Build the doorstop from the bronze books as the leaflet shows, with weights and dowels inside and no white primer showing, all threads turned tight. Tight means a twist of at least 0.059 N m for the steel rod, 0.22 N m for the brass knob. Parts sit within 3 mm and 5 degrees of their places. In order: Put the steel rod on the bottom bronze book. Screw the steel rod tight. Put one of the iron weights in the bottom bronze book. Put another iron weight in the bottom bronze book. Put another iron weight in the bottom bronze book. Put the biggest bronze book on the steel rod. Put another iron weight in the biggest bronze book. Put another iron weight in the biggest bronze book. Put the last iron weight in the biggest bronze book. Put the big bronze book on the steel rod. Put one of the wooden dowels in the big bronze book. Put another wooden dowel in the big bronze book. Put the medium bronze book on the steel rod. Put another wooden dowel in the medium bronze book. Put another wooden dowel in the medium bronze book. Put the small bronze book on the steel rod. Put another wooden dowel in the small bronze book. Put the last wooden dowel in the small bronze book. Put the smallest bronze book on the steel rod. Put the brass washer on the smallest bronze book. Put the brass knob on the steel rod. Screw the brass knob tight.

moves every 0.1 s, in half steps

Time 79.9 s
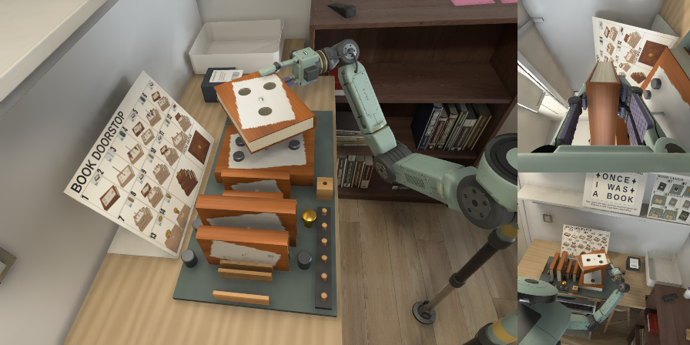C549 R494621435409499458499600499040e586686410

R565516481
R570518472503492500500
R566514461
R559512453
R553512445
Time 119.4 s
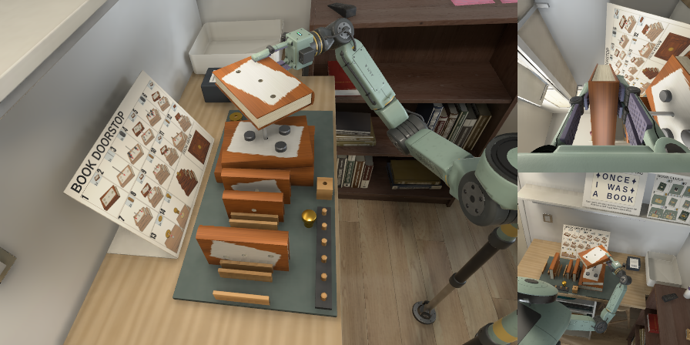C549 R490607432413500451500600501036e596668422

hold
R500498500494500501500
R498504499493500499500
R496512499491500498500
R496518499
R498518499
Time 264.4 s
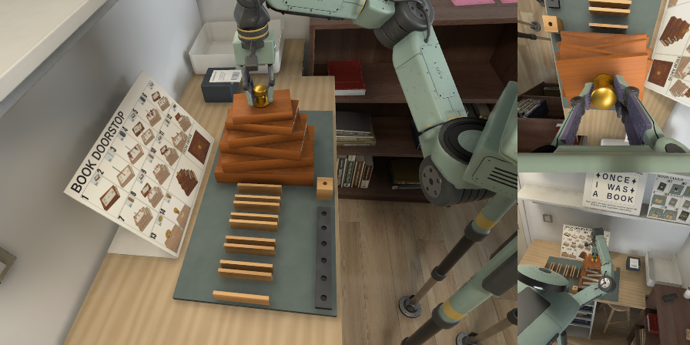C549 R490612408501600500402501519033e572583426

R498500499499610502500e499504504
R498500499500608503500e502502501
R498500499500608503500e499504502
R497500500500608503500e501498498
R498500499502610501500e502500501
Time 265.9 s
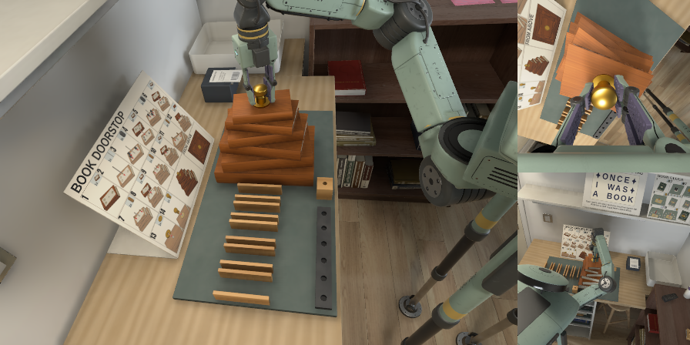C549 R490612408500600500594500535033e572584426

hold
R500500500500504500529
hold
hold
hold
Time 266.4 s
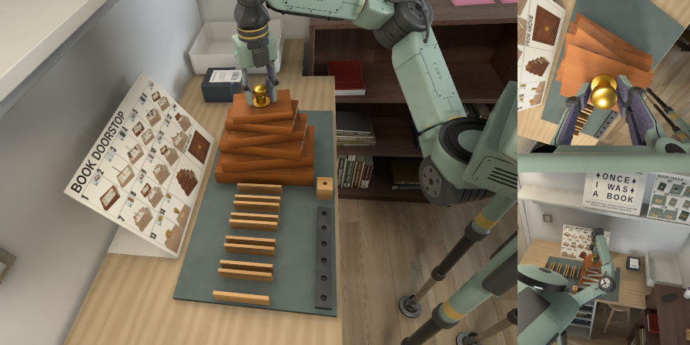C549 R490612408500600500594500533048e572584426

R500500500
hold
hold
hold
R501498496
R508488478
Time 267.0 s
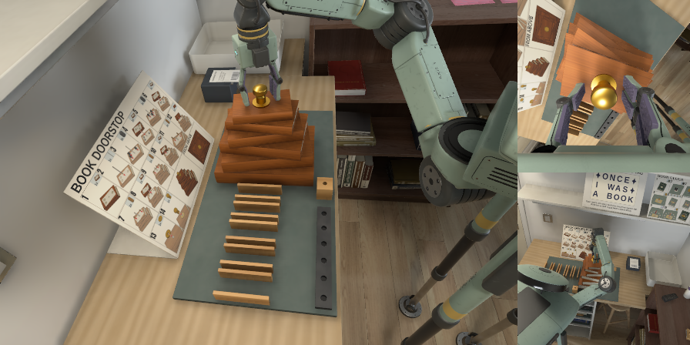C549 R490612408500600500594500533062e572584426

R520476460
R544472446e525484495
R564476441e540486499
R574478441501500498500e536498506
R572478443e524510512
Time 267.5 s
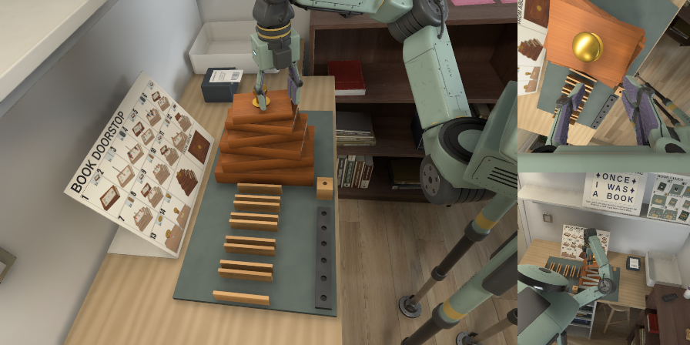C549 R503606394500600501594500533062e579581425

R559484453e521506506
R546488465e520498501
R525492482
hold
hold
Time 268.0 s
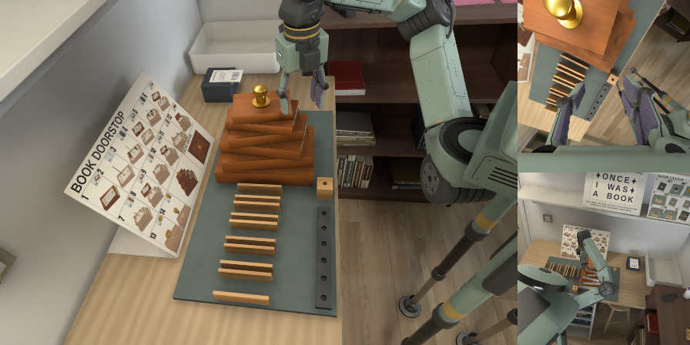C549 R512603386500600501594499533062e583581426

hold
hold
hold
hold
hold
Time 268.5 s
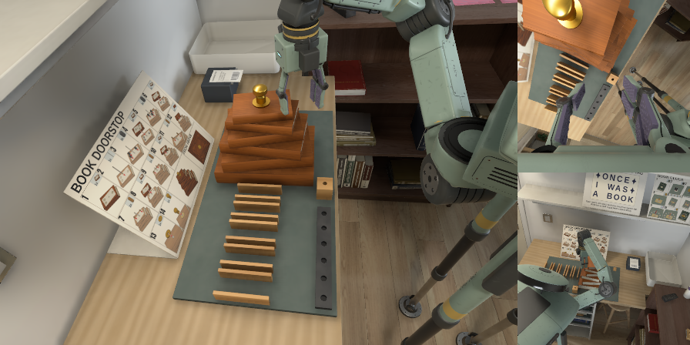C549 R512603386501600501594499533062e583581426

hold
hold
hold
hold
hold
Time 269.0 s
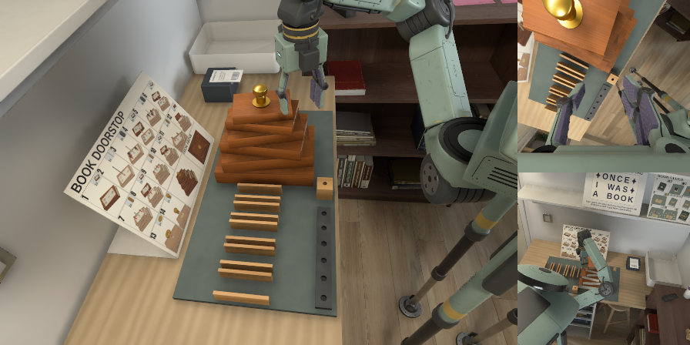C549 R512603386501600501594499533062e583581426

done
